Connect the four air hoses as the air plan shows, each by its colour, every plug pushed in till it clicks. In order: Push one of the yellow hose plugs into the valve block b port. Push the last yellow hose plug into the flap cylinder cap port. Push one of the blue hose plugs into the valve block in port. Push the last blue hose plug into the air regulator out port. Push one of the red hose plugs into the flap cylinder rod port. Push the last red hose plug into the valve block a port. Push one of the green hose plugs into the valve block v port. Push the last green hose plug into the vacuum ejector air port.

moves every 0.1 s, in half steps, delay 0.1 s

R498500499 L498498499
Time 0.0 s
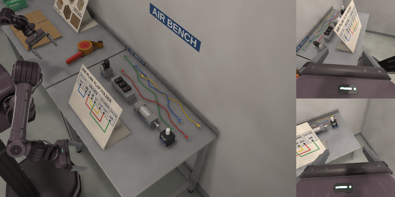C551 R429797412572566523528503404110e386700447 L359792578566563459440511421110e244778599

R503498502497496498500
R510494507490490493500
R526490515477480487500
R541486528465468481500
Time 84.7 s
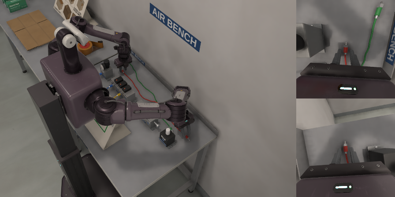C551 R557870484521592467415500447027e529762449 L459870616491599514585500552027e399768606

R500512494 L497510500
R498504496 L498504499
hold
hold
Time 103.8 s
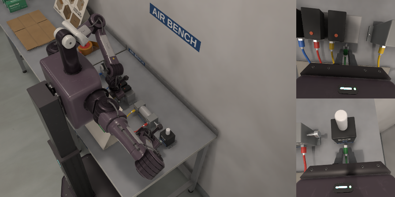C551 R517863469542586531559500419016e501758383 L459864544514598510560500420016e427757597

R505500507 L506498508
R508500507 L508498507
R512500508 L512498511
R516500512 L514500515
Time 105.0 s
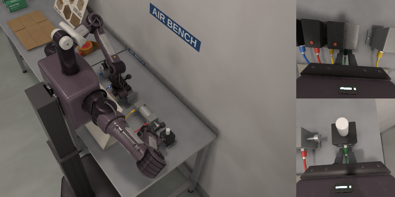C551 R519863471540587530560500420016e504759386 L462864546513599509559500419016e426756598

R497500497 L493502499
R491498495 L490500496
L490500496
hold
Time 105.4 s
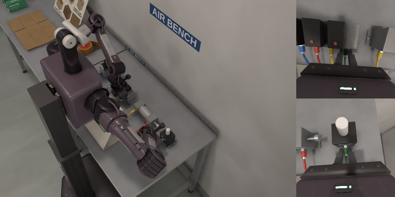C551 R519863471541586531560500420016e502758385 L462864546514598510559500420016e426756598

hold
R494498498500500500515 L491500498500500500515
R494498498500500500511 L493500499500500500511
hold
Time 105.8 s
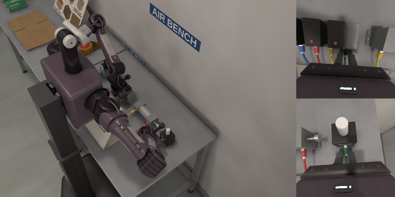C551 R519863471541586531560500420016e502758384 L462864546515598511560499420016e426756598

R496498499 L494500500
hold
R497498500500500500511 L499498502
R497498497499502502500 L498490499500500500506
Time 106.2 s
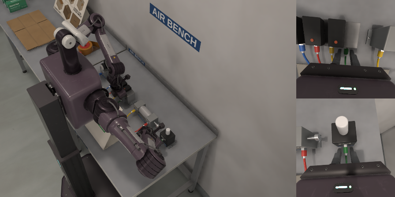C551 R519863470541586531560500420027e502758384 L461864546515598510559500420027e426756597

R495494496499502504523 L498480496500500500523
R491484495498500506500 L497462492500500497500
R490476494495500509516 L492444491501500496540
R488468492492500515500 L491430498502500494500
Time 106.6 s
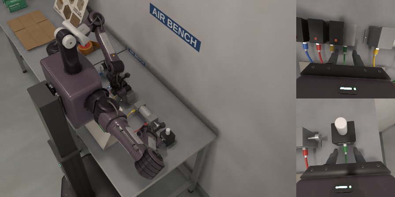C551 R518861470538588529559501419057e500757383 L461858545516598510559499420051e426754598

R491460492488500519514 L494426513502500491521
R492450493486500522500 L494432537505500488500
R495442496483500522500 L497442561508500488500
R497436503480500523500 L498452584511498488500e411468528
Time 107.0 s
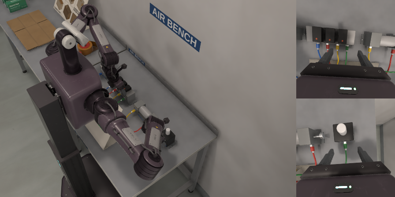C551 R517851468524594522559504419078e499756382 L460842550523596514559497419079e419745601

R499434513480500520500 L498462602513498485500e387480529
R503436521484498515500 L499468611513500485500e374496522
R502440525487498512503e550492555 L500470612513500485500e369508513
R502450528489500509500 L500470606515500483500e374518501
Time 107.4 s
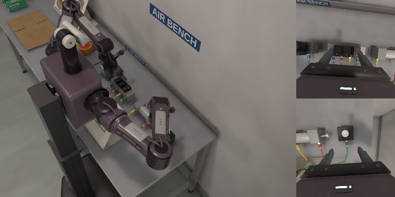C551 R518837471511599510559501420078e510754391 L461834573533592523560498420079e394740607

R500460527493500508500 L499472598515500483500
R502466525e527478539 L501476581512500486500e444514494
R501476523e520474531 L503480561511500488500e437530487
R504484514e511482523 L501486538508500491500
